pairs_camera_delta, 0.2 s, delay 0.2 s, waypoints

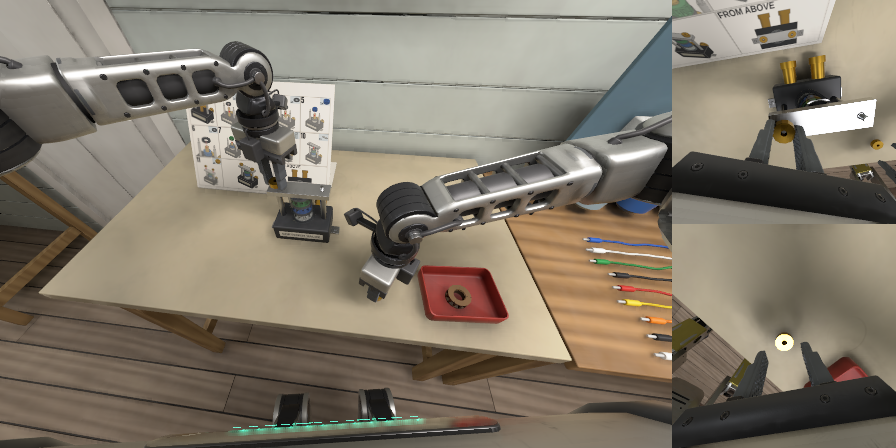R 87 119 443, 0 64 77, 56 -64 53, 46. L -134 -95 494, 0 64 77, 87 38 -31, 27. Base. Head -3 50. Camera 476, 0 -64 -77

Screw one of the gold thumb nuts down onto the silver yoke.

R: position x=+0 y=+0 z=-1 | L: position x=+1 y=+0 z=+0 rotation rx=+0.0 ry=-0.1 rz=-0.1 grip=+11 | base forward=-1 left=+0 turn_left=+0.0 | head pan=+0.2 tilt=+0.0
